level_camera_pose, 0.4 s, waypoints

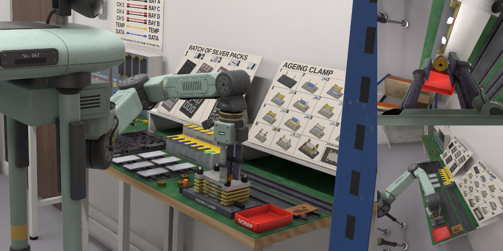R 124 515 1598, 0 100 0, 58 0 81, 33. Base. Camera 1424, 1 23 97, 100 -4 0
R531629650500600500558500581033 B500500500

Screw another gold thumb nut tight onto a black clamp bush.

R527615656500600500526500597033
